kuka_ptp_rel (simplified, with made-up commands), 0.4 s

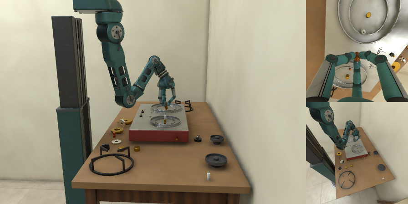R joints -39 7 132 -36 -111 -143, 358 147 152, 0 -1 -100, -94 33 0, 9, tips 0 -13 151, 11 6 152, -11 6 152. Torso joints 760. Base. Camera 229 -1298 527, 4 97 -24, 100 -4 -1

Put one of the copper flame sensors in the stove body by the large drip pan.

PTP_REL {A1 -9.33, A2 6.05, A3 -13.72, A4 1.50, A5 6.58, A6 4.48}
GRIP(0.0)
